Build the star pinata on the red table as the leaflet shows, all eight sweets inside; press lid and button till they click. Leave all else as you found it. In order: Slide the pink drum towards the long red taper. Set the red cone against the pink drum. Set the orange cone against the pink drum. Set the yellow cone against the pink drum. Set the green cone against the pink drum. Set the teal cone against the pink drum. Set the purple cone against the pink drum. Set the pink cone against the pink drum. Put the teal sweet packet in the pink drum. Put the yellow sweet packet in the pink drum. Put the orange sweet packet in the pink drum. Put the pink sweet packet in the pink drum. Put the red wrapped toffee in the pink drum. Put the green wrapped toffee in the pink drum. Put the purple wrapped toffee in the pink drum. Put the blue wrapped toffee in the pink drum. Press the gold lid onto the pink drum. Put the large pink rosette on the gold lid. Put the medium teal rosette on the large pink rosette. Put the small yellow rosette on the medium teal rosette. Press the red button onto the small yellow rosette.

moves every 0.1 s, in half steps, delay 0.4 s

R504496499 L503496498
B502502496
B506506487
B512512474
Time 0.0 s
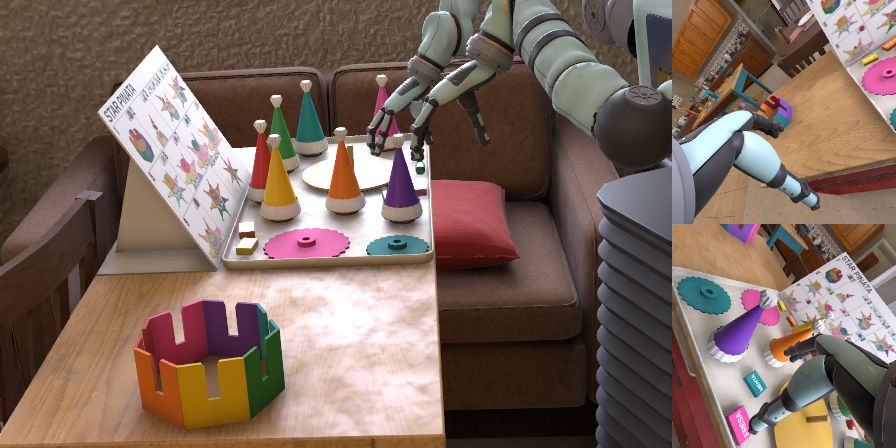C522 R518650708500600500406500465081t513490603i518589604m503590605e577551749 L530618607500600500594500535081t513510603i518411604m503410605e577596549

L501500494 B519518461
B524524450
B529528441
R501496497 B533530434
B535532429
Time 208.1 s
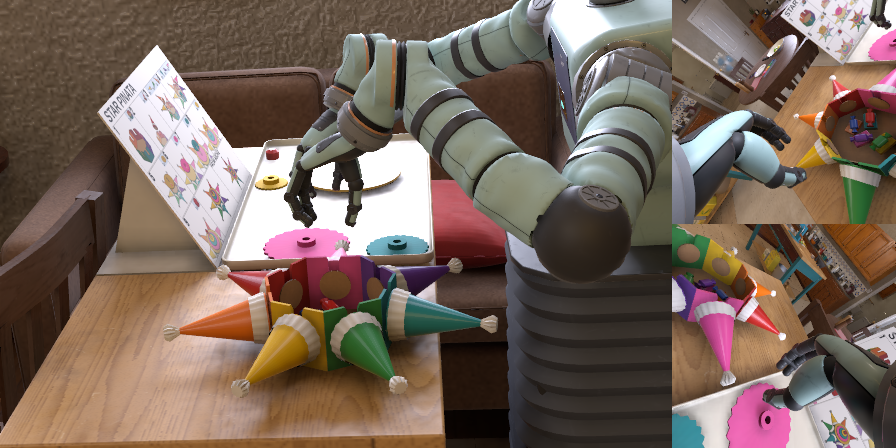C522 R485645651500600499415499448031t513518605i518561605m504561606e532623729 L489621558500600500595500469037t513485605i518436605m503436605e550603493

R507504609500494500500e576478543
R509504611502494499500e570476534
R512504609502496499500
R514504607500496500500
R515504609500494500500
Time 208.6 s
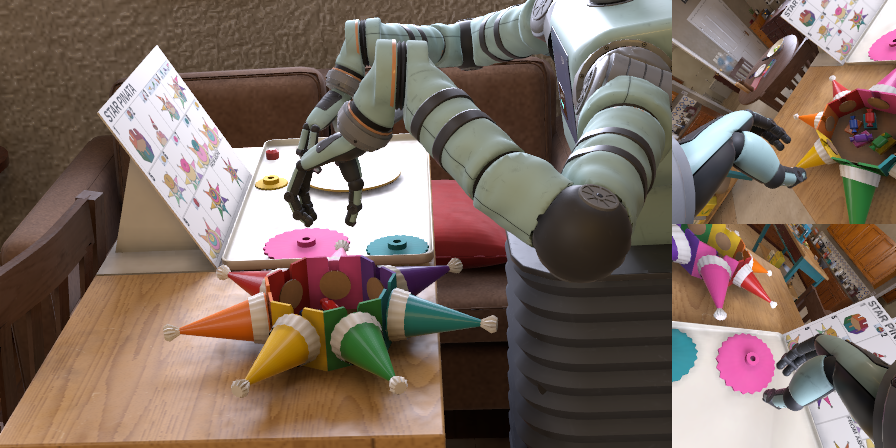C522 R486646684500600499418500442031t513518605i518561605m504561606e559616750 L489621558500600500595500469037t513485605i518436605m503436605e550603493

R517506610502494499500e550486512
R520506606503494501500e541498506
R523508603
R526514597502496499500
R521522568
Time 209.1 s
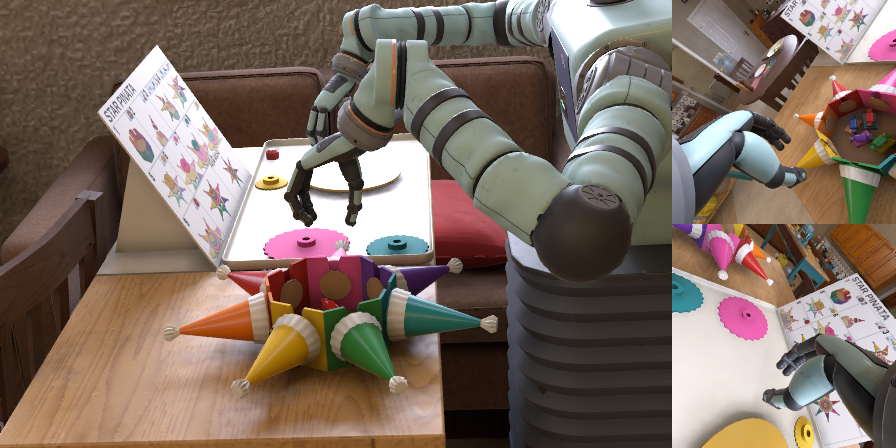C522 R489648711500600499421499439031t513518605i518561605m504561606e574610755 L489621558500600500595500469037t513485605i518436605m503436605e550603493

R515526539502498499500
R509516516
R502504503
hold
hold
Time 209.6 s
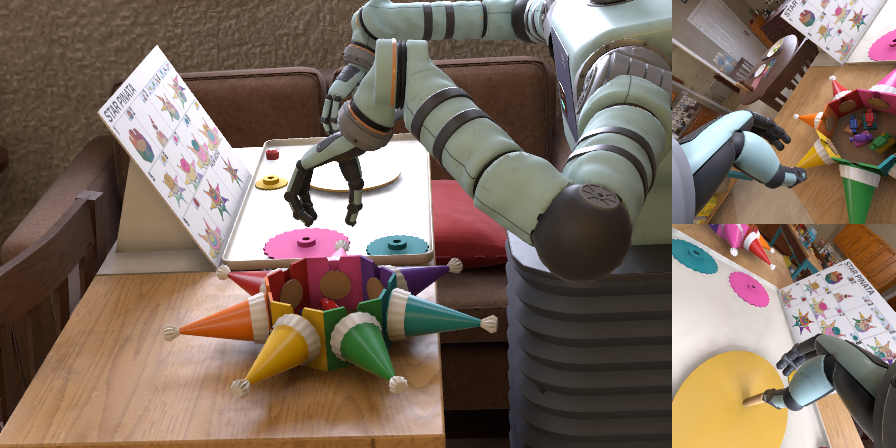C522 R495652737500600499424499435031t513518605i518561605m504561606e583610756 L489621558500600500595500469037t513485605i518436605m503436605e550603493

hold
hold
R503498498
R502498496
R502496496
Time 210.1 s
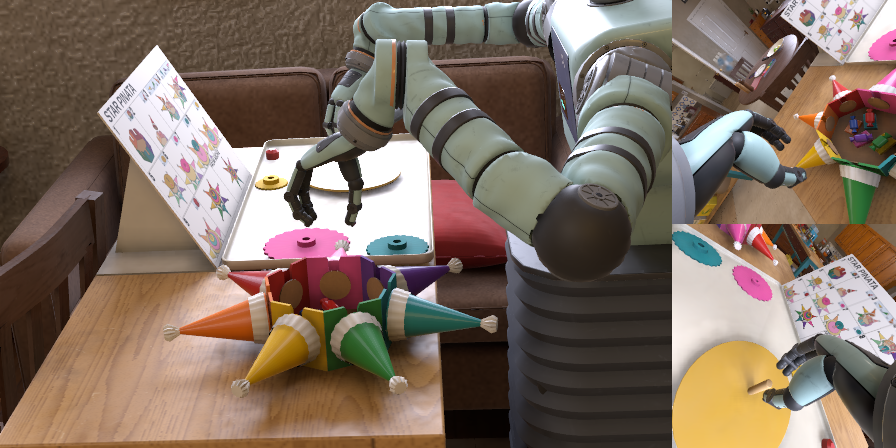C522 R495654740500600500424500435031t513518605i518561605m504561606e584612756 L489621558500600500595500469037t513485605i518436605m503436605e550603493

hold
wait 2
R502534499t500507500i500495500m500495500
R500566500
R500564500i500495500m500494500
R502548499t500505500i500495500m500494500
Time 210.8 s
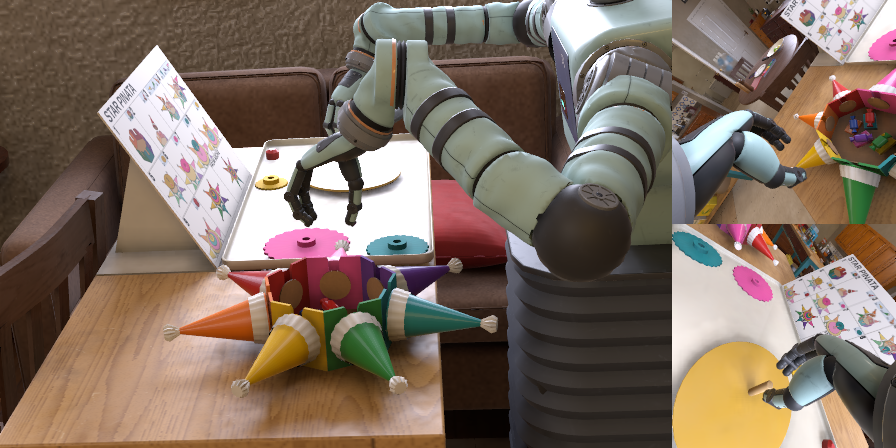C522 R495654739500600500424500435031t513518605i518561605m504561606e584612756 L489621558500600500595500469037t513485605i518436605m503436605e550603493

R502528499t500505500i500495500m500494500
R502512499t500505500i500495500m499494500
Rt500505500i500495500m499494500
R502498499t500505500i500495500m500494500
Rt500506500i500495500m500494500
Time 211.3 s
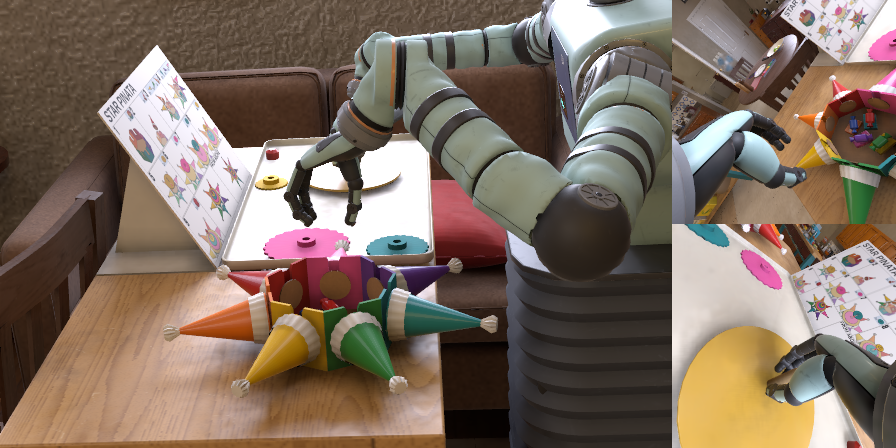C522 R495668739500600500424500435016t513526605i518554605m504553606e584620753 L489621559500600500595500469037t513485605i518436605m503436605e550603493

Rt500501499i500494500m500499499
Rt500506498i500498499m500497498
Rt501511496i499496498m501497498
Rt501512496m501496498
R502498499i499495498
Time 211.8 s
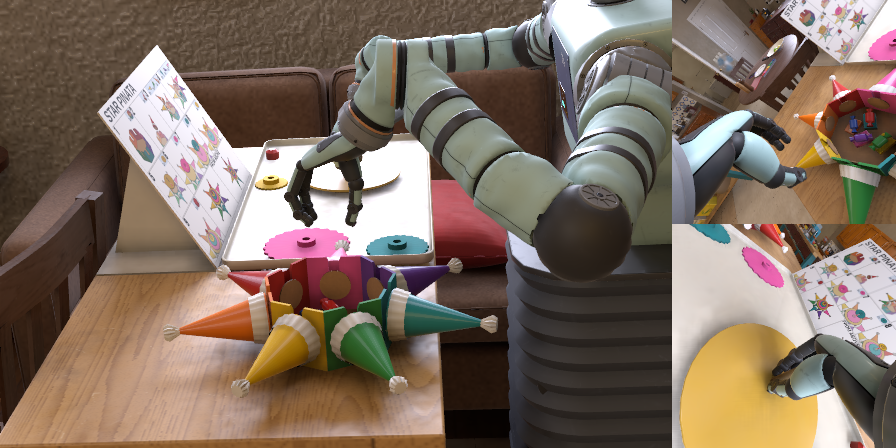C522 R495669739500600500424500435006t513529606i518548606m503547607e583621753 L489621558500600500595500469037t513485605i518436605m503436605e550603493

R501494494i500495498
R499474481
R497452461
R493450430
R490458405500498500500
R490464395
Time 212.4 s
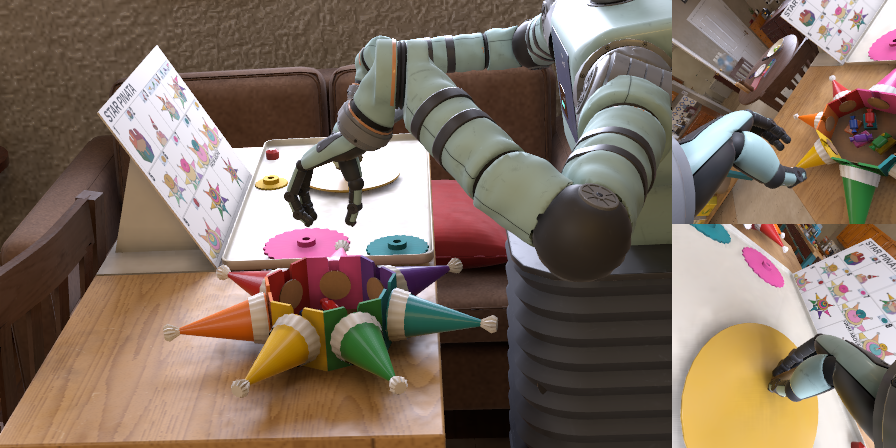C522 R495669739500600500424500435004t513531605i518547606m504547606e583621753 L489621558500600500595500469037t513485605i518436605m503436605e550603493

R493470391500496500500e459504494
R493472388e450514488
R494472390498498501500
R495474391498498501500
R494476390498496501500
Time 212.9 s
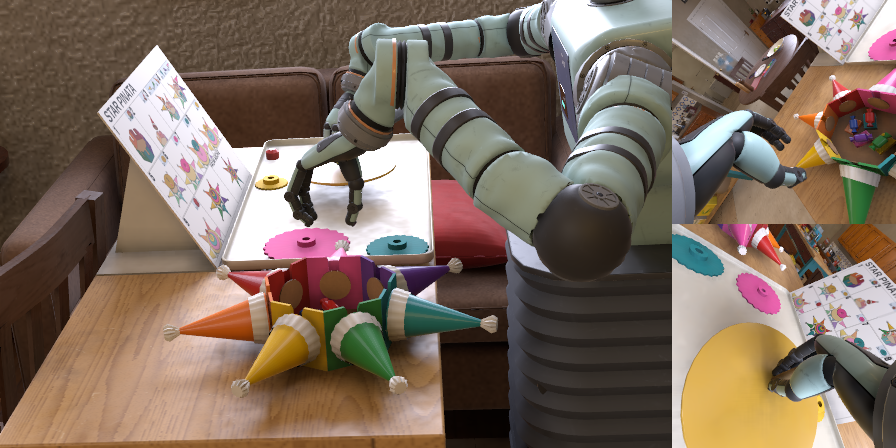C522 R493659719500600501424501435004t513531605i518547605m504547606e579615754 L489621558500600500595500469037t513485605i518436605m503436605e550603493

R496476389
R497478390e422526457
R499478389498496501500e420526448
R499480389e419520442
R500480391e418514435
